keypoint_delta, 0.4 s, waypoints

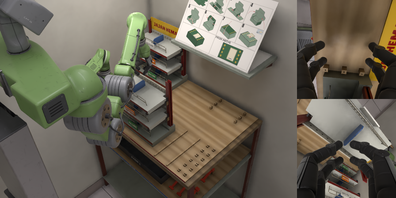R -88 855 1228, 0 100 9, -100 -1 5, 13, tips 19 -14 146, 18 14 146, -18 14 147, -18 -14 146. L -293 1140 1411, 1 100 0, 65 0 76, 84, tips 18 50 147, 18 -50 147, -18 -50 147, -18 50 147. Base. Camera 2062, -4 64 77, 100 6 0

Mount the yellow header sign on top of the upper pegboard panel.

R504503506504500499496500500t500501500i500500500m500500500r500500500 L503503504503501503497500497t500500500i500500500m500500500r500500500 B548518443
